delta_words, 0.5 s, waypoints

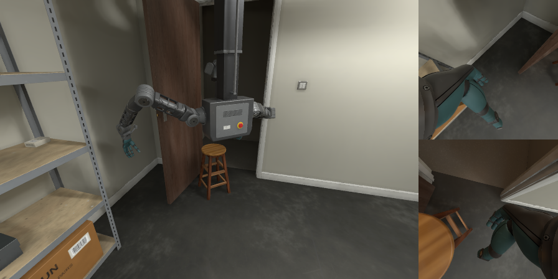R 291 733 1839, -43 76 -49, 49 65 58, 62, tips 15 8 124, 21 85 126, 4 85 125, -12 86 122. L -563 605 1210, 51 85 -14, 72 -51 -47, 96, tips 15 8 124, 21 -102 125, 4 -103 125, -13 -103 122. Base. Camera 1397, 0 38 92, 100 1 0

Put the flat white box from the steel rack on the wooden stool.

R left 6 away 2 tipaway 0 open 1t500500500i500501500m500500500r500500500 L left 5 up 3 away 2 tipaway 0t500500500i500500500m500500500r500500500 B576591474
